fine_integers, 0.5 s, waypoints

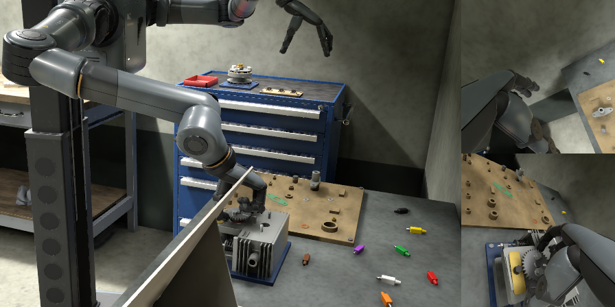R 477 -498 78, 0 0 -100, 83 56 0, 32, tips 17 13 109, 27 80 111, 6 43 75, -13 40 67. L 606 -12 363, 0 0 -100, -100 0 0, 96, tips 17 13 122, 29 -106 123, 6 -107 125, -18 -107 121. Base. Camera 523 -1417 522, -7 95 -32, 99 9 4
47689,-49770,7831,-14697,-27765,5,3213,1695,1316,10949,2698,8023,11133,560,4336,7523,-1311,4042,6720,60638,-1241,36292,22212,-22215,-19,9600,1687,1264,12196,2906,-10597,12349,560,-10688,12460,-1799,-10703,12098,0,0,0

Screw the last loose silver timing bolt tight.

47721,-49679,7696,-13072,-28567,11,1534,1785,1951,10992,2693,7261,11109,560,4343,6974,-1317,4047,6174,60622,-1197,36284,22211,-22216,-11,9600,1687,1264,12196,2906,-10597,12349,560,-10688,12460,-1800,-10704,12098,1,0,2
